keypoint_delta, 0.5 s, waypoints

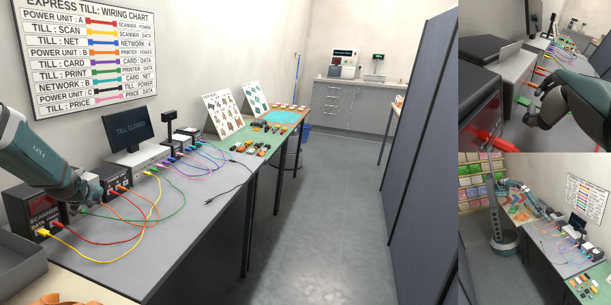R -418 493 742, -39 89 23, 43 -4 90, 12, tips 18 28 106, 17 66 108, 7 43 74. Base. Camera 1343, 2 36 93, 100 -5 0

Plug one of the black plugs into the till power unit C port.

R569373428522511501522508501t500500500i500500499m500500500 B500500500
